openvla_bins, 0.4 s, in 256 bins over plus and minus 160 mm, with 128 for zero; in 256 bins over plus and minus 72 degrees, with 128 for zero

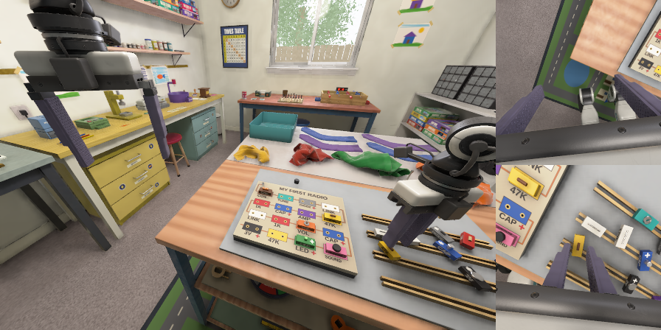R 357 179 396, -1 85 53, 100 -4 8, 29. L -236 -20 322, 0 85 53, 97 -12 19, 128. Base. Camera 431, 0 -85 -53

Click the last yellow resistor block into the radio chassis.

128 143 137 119 128 132 58 128 128 128 128 128 128 255 128 128 128
